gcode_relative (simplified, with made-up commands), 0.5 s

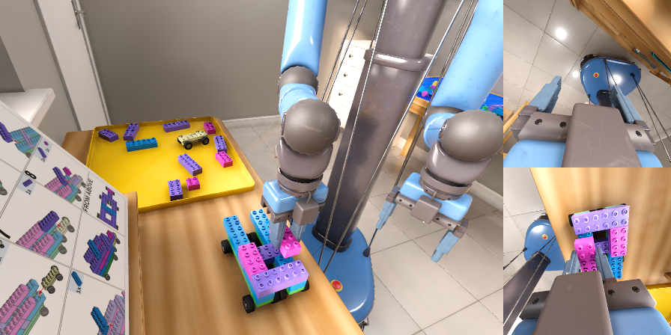R 483 100 100, 0 0 -100, 92 -38 0, 30. L 296 261 94, 0 0 -100, 0 -100 0, 94. Base. Camera 773 262 472, -61 -55 -57, -70 71 7

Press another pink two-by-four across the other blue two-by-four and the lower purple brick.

T1 G91 G1 X0.6 Y1.6 Z-16.6 A0.0 B0.0 C0.0 S0.0
